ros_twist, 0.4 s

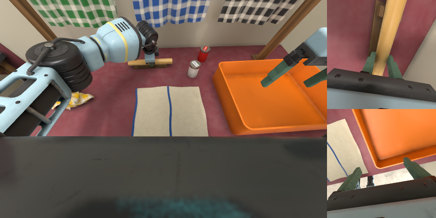R 381 -339 1047, 0 0 -100, 0 -100 0, 110. L 723 72 831, 39 2 -92, 92 6 39, 31. Base. Head 0 63. Camera 182 0 1276, 45 0 -89, 0 -100 0

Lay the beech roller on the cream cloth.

right_twist: {linear: {x: 0.000, y: 0.000, z: 0.000}, angular: {x: 0.00, y: 0.00, z: 0.00}}
right_gripper: {position: 0.110}
left_twist: {linear: {x: 0.000, y: -0.001, z: 0.009}, angular: {x: 0.00, y: 0.00, z: 0.00}}
left_gripper: {position: 0.015}
cmd_vel: {linear: {x: 0.000, y: 0.000}, angular: {z: 0.000}}
head: {pan: 0.00, tilt: 0.00}
